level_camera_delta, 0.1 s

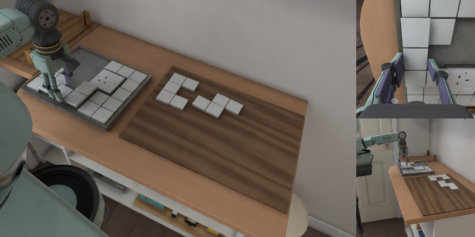R -289 588 564, 0 100 0, 45 0 90, 48. Base. Camera 644, 8 77 63, 99 -11 0

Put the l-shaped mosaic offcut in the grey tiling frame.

R499502501500500500490
